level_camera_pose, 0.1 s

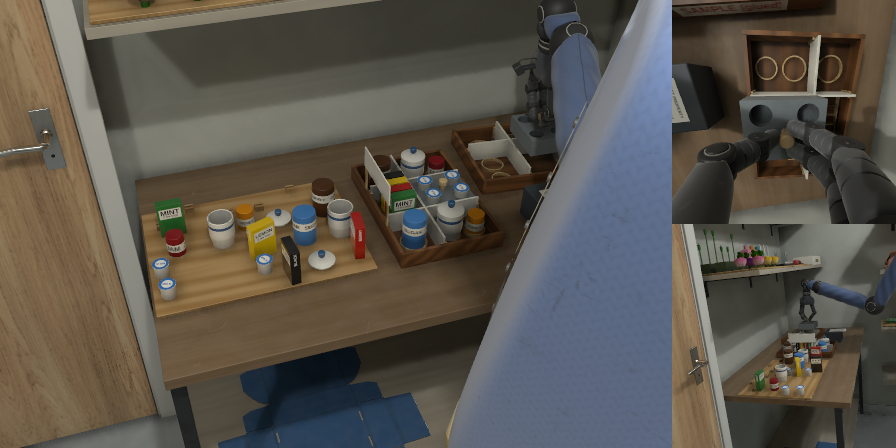R 471 862 1465, 7 99 9, -14 -8 99, 7, tips 0 -16 176, 15 13 178, -15 14 178. Base. Camera 1021, -1 63 78, 100 2 0
R618715616507599509486492599007t500500500i500500500m500500500 B500500500

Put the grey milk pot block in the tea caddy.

R621720616507600503486498599000t500508497i500495498m500492497
